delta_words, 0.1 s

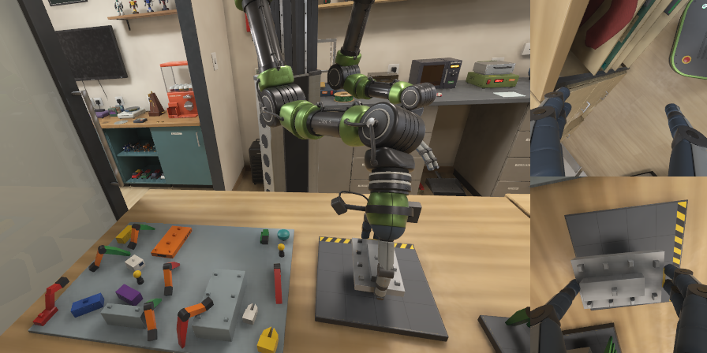R 171 377 337, -1 100 3, 23 -3 97, 112, tips 0 -60 146, 12 69 146, -12 69 147. L 474 444 803, 19 91 -38, -40 42 81, 126, tips 0 75 145, 12 -74 147, -12 -74 147. Base. Camera 1312, -4 48 87, 100 8 0

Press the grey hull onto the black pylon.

R right 1 down 17 near 1 ccw 1 close 15t500542497i500462503m500464504 L right 0 B500500500
